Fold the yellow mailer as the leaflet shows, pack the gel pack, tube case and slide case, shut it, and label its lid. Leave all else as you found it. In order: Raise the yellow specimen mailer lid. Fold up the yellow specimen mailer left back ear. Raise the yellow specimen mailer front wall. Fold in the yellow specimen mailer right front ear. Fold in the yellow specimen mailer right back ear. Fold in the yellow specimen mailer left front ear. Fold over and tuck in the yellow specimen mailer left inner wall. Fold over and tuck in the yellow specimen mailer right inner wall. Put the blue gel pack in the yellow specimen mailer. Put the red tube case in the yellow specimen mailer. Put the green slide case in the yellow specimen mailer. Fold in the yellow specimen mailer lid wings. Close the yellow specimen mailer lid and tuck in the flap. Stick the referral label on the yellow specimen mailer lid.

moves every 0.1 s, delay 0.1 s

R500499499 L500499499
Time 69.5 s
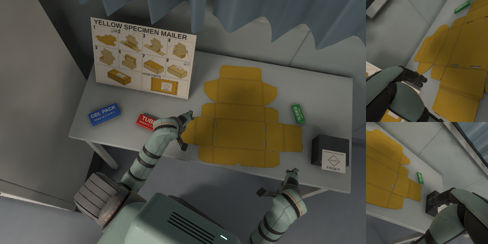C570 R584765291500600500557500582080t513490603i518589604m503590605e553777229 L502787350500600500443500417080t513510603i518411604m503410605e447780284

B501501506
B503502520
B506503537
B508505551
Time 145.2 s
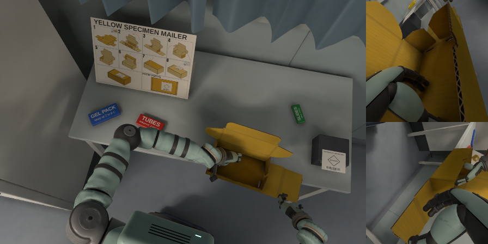C570 R603802280551574545419522555047t512509604i518569605m503569606e611741181 L546813321500600501404501473065t513500605i518421605m503423605e454749327

Lm500497501
hold
R499498501
Lt500500499m501497501
hold
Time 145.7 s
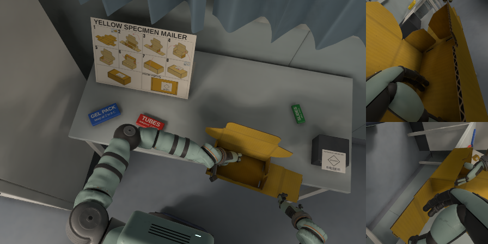C570 R603802280551574545419522555047t512509604i518569605m503569606e611742181 L546813321500600501404501473066t513500605i518421605m503423605e453749327

R498498500 Lm501496501
hold
hold
L502501508
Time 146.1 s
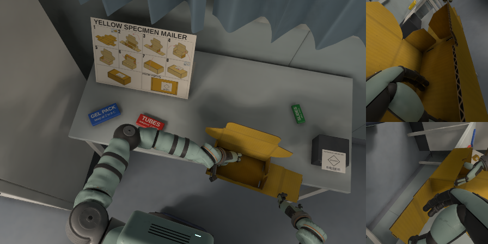C570 R602802280551574545419522555047t512509604i518569605m503569606e611742181 L546813321501600501404501473066t513500604i518421605m504422605e453750327

L505501516t499499501m500496502
R500499500 L505501518m499495501
L503502517m498495501
L500504509
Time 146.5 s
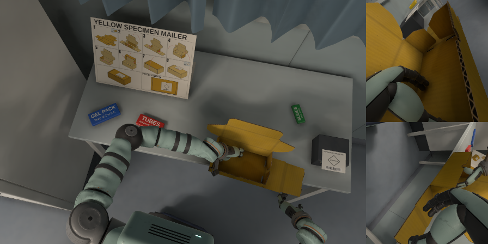C570 R603802280551574545419522555047t512509604i518569605m503569606e611742181 L549813327501600501404501473066t512500605i518421605m505421605e455748327

L498506501
Lm498497501
Lt501500500m498498501
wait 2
R507520501502500497500 Lt502501500m499499501
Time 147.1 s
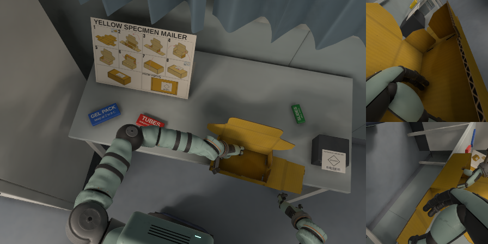C570 R602802280551574545419522555047t512509604i518569605m503569606e611742181 L549813328501600501404501473066t512500605i518421605m503420605e456748327

R515542501505499494500
R516545502505499494500
R514538505504500495500 L497506500
R511527509503500496500 Lm498499501
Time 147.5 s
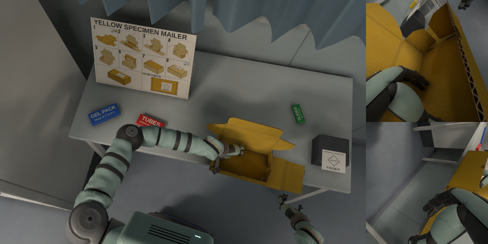C570 R609818281555567549420525555047t512509604i518569605m503569606e607756181 L549813328501600501404501473067t512500604i518421605m504420605e456748327

R508517513501500497500 Lm498500501
R506509516 Lt503501500
R504504517e500510515
R502501511e500506509
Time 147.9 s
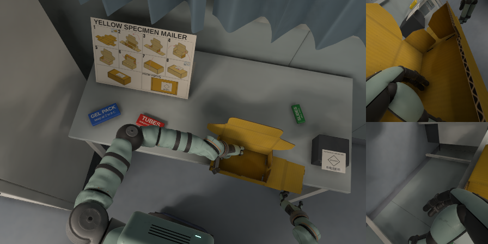C570 R613825287557564551421526556047t512509604i518569605m503569606e606762187 L549813328501600501404501473066t512500604i518421605m503420605e456748327

R500499503500500500500e500502503 Lm499501501
hold
hold
R505486500500499501500 Lt504501500
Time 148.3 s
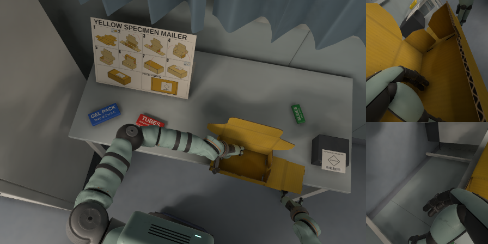C570 R613825289557564551421526556047t512509604i518569605m503569606e606763188 L549813328501600501404501473067t512500604i518421605m503420605e456748327

R510473500500497502500 Lm499502501
R510468501499496504500
R509466502497496506500t500499500i500501500m500501500e516455509
R505465504496495508500
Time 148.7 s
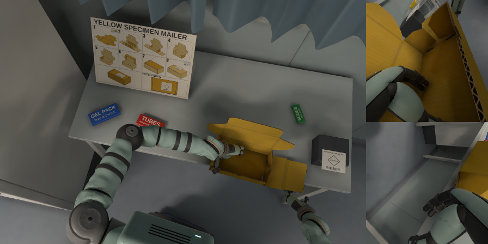C570 R617815289552567552418523552047t512509604i518569605m503569606e614745191 L549813328501600501404501473067t512500604i518421605m503420605e456748327

R500465506495493510500t500498500i500502500m500502499
R495466507494493511500 Lm499502501
R489468509495493511500i500502500m500503500 Lm499503501
R484471510495493511500 Lt504500500
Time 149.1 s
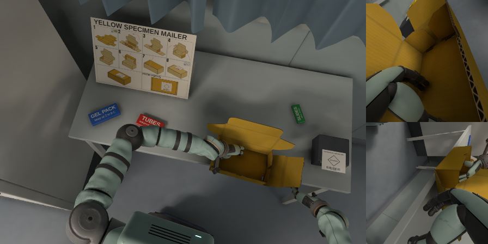C570 R617803291539576551411516544050t512508604i518571605m504571605e616738193 L549813328501600501404501473067t512500604i518421605m503420605e456748327

R481473510494494511500t500498500m500503500
R480474510494494511500i500501500
R479476511494494512500i500502500m500503500
R476482513494495512500 Lm499504501
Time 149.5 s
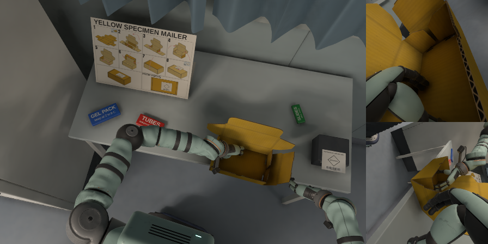C570 R609791295521586547406504534053t512507604i518572605m504573605e617736198 L549813328501600501404501473067t512500604i518421605m503420605e456748327

R473489514494495512500t501498500i500502500m499503500
R471493514495496512500 Lt504500501
R472495514494496513500t500498500i500501500m499502500
R474497514493496513500
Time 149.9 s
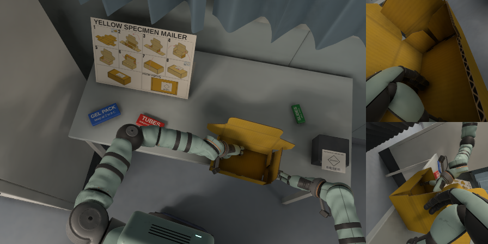C570 R597786301501591541404489527057t513505604i518574605m503576605e617740208 L549813328501600501404501473067t514501604i518421605m503420605e456748327

R476500514492497513500t500498500i500501500m500502500
R479505513491497513500 Lt502499500m499504501
R481510513489498513500 Lt501500500i500501500m500503501
R482517514489499509500i500503500m501500500 Lt499496500i500504500m500503500
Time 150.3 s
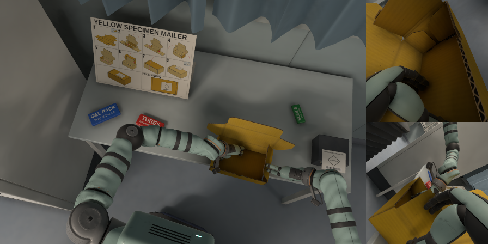C570 R586787306480594529407473524058t513504605i518573605m503577605e616746219 L549813328501600501404501473067t514500605i518421605m503421605e456748327

R484522515491500504500t500501500m501498500e491512527 Lt499491501i500506501m500504500
R488522513496501496500i499503500e494507517 Lt499492501
R491519509501502489500t500503500i499499500m500497500e497503507 Lt499494500i500502500m500504500
R494515506505502485500t500503500i500497500m500499500 Lt499496500i500501500m500503500
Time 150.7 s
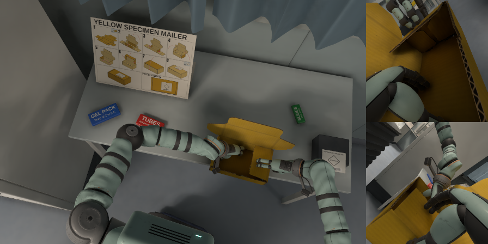C570 R579797312476596517408472528059t513504605i518576605m504576605e612752230 L549813328500600501404501473064t514499605i518424606m503421605e456748327

R497512505507502483500t500510500i500492500m500497500
R498512504508503483500t501520498i500486499m500494499 Lm500501500
R499512503509503485500t502529495i499479498m500489499 Lt499497500i500500501
R499508502506502491500t501520497i499487499m500494499 Lt499498500i500499500m500501501
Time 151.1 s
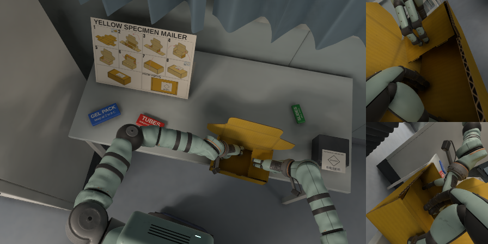C570 R579803315500596528405492529046t513511604i518568605m504571605e613751228 L549813328500600501404501473064t513499605i518424605m503421605e456748327

Rt500510499i500497500m500499500 Lt499499500
Rt500504500i500505501m500504501
Rt500501500i501507501m500505501
Rt500499500i500507500
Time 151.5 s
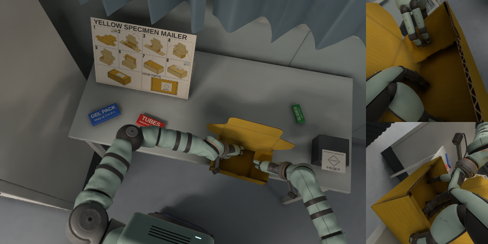C570 R580804315506595531405496531040t513513604i517563605m504568604e613751227 L549813328501600501404501473064t513500604i517424605m503422605e456748327

Rt500499500m500503500 Lt500499500
Rt500499500i500503500 Li500498500
R499501500501500499500t500504500i500499500m500501500 Lm500499500
R500505500504501495500t500509500i500496500m500498500
